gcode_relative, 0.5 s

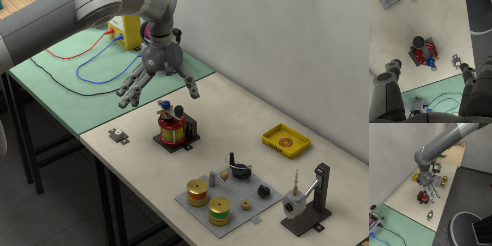R 646 -178 173, 0 0 -100, -68 74 0, 151, tips 0 -86 178, 30 124 157, 0 88 179, -30 124 157. Camera -539 -1030 1159, 67 45 -60, 53 -85 -4

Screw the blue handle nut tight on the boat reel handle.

G91 G1 X-0.3 Y-0.1 Z19.5 A0.0 B0.0 C9.4 S137.5
M100 (thumb) 0.0 8.1 -1.5
M100 (middle) 0.0 -10.5 -0.4
